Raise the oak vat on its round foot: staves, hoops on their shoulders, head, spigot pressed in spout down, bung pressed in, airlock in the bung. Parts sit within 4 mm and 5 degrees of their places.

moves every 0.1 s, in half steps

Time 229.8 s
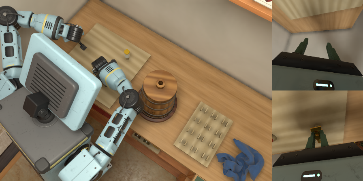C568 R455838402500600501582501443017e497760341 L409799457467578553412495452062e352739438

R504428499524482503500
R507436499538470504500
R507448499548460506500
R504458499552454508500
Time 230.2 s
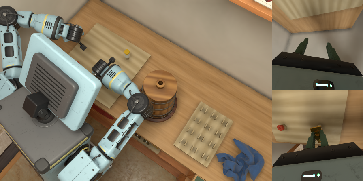C568 R456825402495596527592515464017e509752332 L409799457467578553412495452062e352739438

R498458501553454510500
R496458501554456511500
R496458501556456513500
R497456497556458515500e557536425
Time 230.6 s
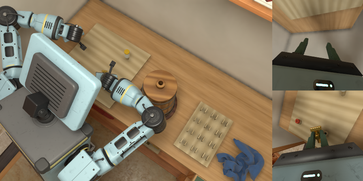C568 R456817402477580555596528500017e522755316 L409799457467578553412495452062e352739438

R501454492555460518500e550538423
R507446483558462521500e544538417
R515438474561466521500e537528415
R529434457558476521500
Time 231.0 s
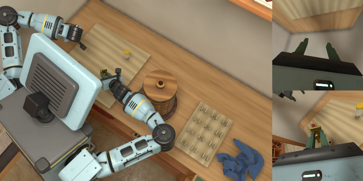C568 R457806400449548572586531541017e532762299 L409798457467578553412495452062e352739438

R545432442552486524500
R561442426544498520500
R571460417533510517500
R577484412523520512500
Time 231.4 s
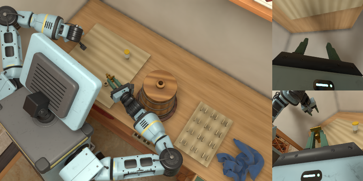C568 R470792384441509580579524556017e537770273 L409799457467578553412495452062e352739438

R580506412517528507500
R578524419510534502500
R573534426506536498500e458546375
R566540435503534495500e459522398
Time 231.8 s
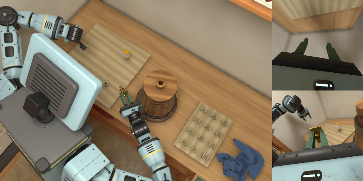C568 R487796366461501592590522538017e531782242 L409799457467578553412495452062e352739438

R559540443502532493500e462508419
R555540447500532494500e468496435
R559546443499536490500e470486441
R570558431498544486500
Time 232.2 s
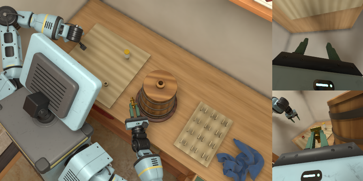C568 R500805353486502599598517514017e523781227 L409799457467578553412495452062e352739438

R578566422497546484500
R577570421496546483500
R570572434500538482500
R560574453504526483500
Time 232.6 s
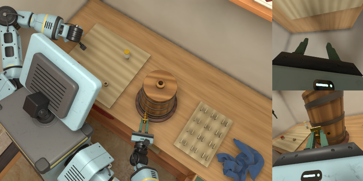C568 R516820337519503598598504481017e518778219 L409798457467578553412495452062e352739438

R545560485505514490500
R530538516503506495500
R515518524
R505506515502500499500
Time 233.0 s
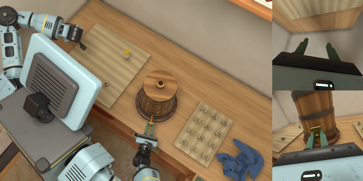C568 R523829337525500597597500475017e519785222 L409799457467578553412495452062e352739438

hold
hold
hold
R501500502
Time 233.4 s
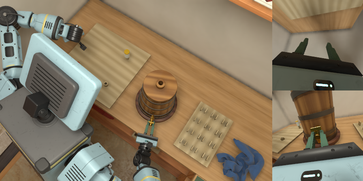C568 R523830338525499597597500475017e519785223 L409798457467578553412495452062e352739438

R502500506
R504500510501498502500
R502500511
R502500511502500499500
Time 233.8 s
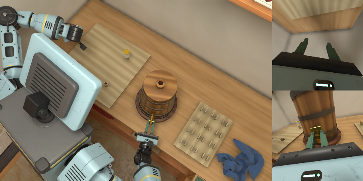C568 R524830340524499597597500476017e520786224 L409799457467578553412495452062e352739438

R502500511
R505500512
R505500512
R502500511
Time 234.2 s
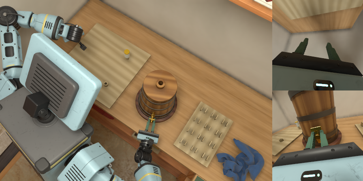C568 R525830342525498597597500475017e520788225 L409799457467578553412495452062e352739438

R501500510
R501500510
R504500510
R502500509
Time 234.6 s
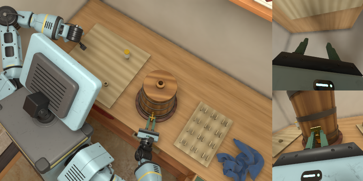C568 R525830345525498597597500475017e520789227 L409799457467578553412495452062e352739438

R502498509
R502498509
R502498509
R500500500500500500500
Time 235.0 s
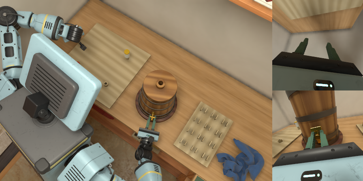C568 R525830345525499597597500475017e521790227 L409798457467578553412495452062e352739438

hold
hold
hold
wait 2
R500498503500500500523 L500500500500500500497
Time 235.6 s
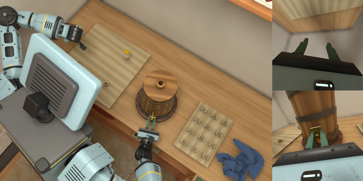C568 R525830345525499597597500475017e521790227 L409799457467578553412495452062e352739438

hold
hold
hold
hold
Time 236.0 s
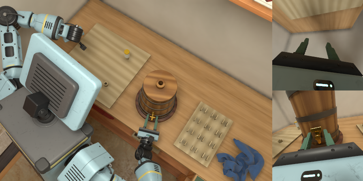C568 R525830346525499597597500475040e521790227 L409799457467578553412495452059e352739438

R497500484 L504516489500496500500
R490500464 L508540469500488500500
R483506446 L512564450500480500500
R476512436496502501500 L517578437502472499500
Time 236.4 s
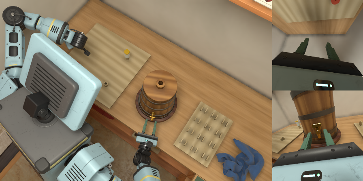C568 R523831337525500597597500475040e519786223 L410809449461578550418496443059e359741440

R461530436488506505500 L519586433503466497500
R441550448481510506500 L516588433502464499500e583536505
R427570455474512507500 L512592437503466500500e578542501
R420580456470516508500 L507594447504468499500e568552499
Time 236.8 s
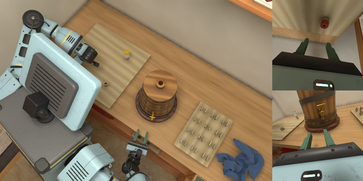C568 R512840327531513594595500468040e516785219 L413825437451576542433498426059e376749441

R415584454465518509500 L496588464503476500500
R414584453464518507500 L485572489500488500500
R416584451465516509500 L487546503
R416584451467514510500e472568516 L493520504
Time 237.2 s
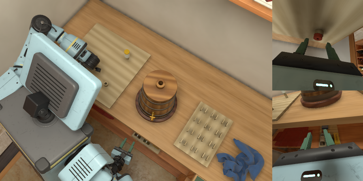C568 R491861315542541581589496456040e512797220 L411841433446576537442498419059e382759441

R422576456471512506500e469566516
R435562464480510504500e466558513
R456540477487506503500
R481518490
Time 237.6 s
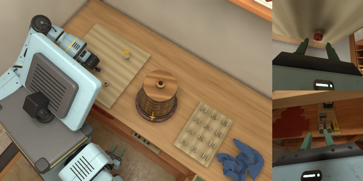C568 R479872309545553572587492451040e506809222 L411841433447576537442499419059e381759441

hold
hold
L498502501
L491512505
L482524513502500499500
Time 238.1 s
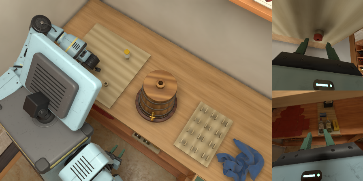C568 R479872309545553572587492451040e505809222 L411842433447576537442498419059e381759441

L479530515
L479530513
L488518508
hold
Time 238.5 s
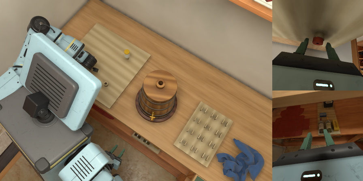C568 R479872309545553572587492451040e505809222 L407848436447576537442499419059e378762442

hold
hold
L500500500500500500460
L500500500500500500460
L500500500500500500460
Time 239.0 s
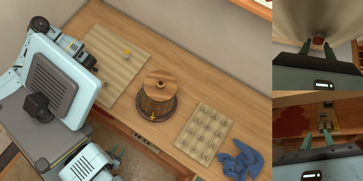C568 R479872309545553572587492451040e505809222 L407848436447576538442499419038e378762442

L500500500500500500460
L500500500500500500466
hold
L500488500
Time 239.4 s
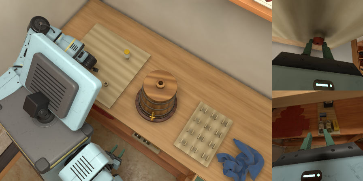C568 R479872309545553572587492451040e505809222 L407848436447576538441499419033e378762442

L500466500
L507442496500506500500
L518422493500516500500e497450497
L536410487501528502500
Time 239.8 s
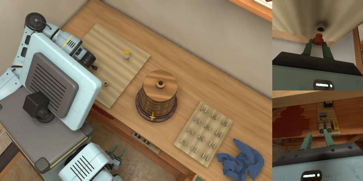C568 R479872309545553572587492451040e505809222 L409834435451576542435500424033e376755442

L560406477500540503500
L573406471500550503500
L577406470500556500500e539436477
L579408469500560500500e534414468
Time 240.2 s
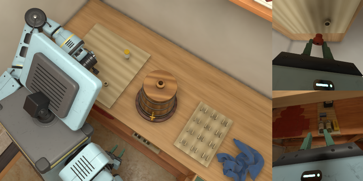C568 R479873309545553572587492451040e505809222 L425814429469576557411499454033e383743439

L580408468500562500500e525414465
L583410465500566500500e514432470
L585418464500568500500e506446474
L591420461500570500500
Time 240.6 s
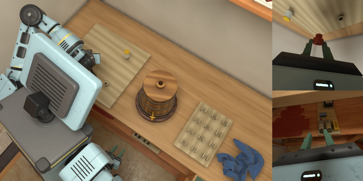C568 R479873309545553572587492451040e505809222 L441797422496576564400499496033e387727432

L595428457500570500500
L601438455499570498500
L606448451499572498500
L607456447500572500500
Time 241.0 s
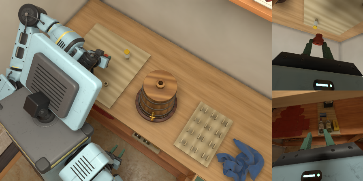C568 R479872309545553572587492451040e506809222 L466782411533577555415499552033e389722428

L610466444500570500500
L613474442499570498500
L614480439499570498500
L615484438499570498500
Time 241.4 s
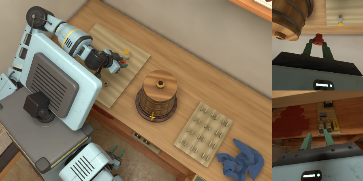C568 R479872309545553572587492451040e506809222 L490776398555577531452498588033e397725427

L614486436499568498500e556528486
L614486436499564498500e561528479
L614484436499560498500e570532471
L612488437499556498500e579542463
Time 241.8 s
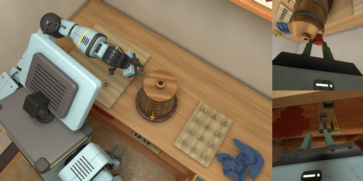C568 R479873309545553572587492451040e505809222 L515773384563577503497499600033e410730422

L609492440499552498500e584542451
L597494448499542498500
L577508460497530500500
L549516474497516500500
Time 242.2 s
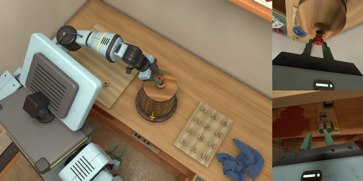C568 R479873309545553572587492451040e505809222 L533772373561577484526500597033e427739411

L521510490500506500500
hold
hold
hold
hold
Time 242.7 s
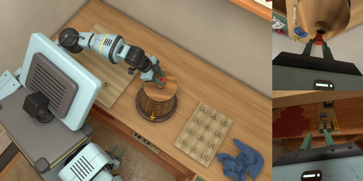C568 R479872309545553572587492451040e505809222 L535773373561577483527499596033e429740409

hold
L501502502
hold
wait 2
L499506498499500498500
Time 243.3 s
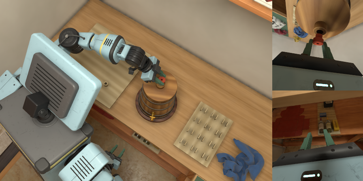C568 R479872309545553572587492451040e505809222 L535773373561577483527500596033e429741408

L497510500
L498512501
L501510502
hold
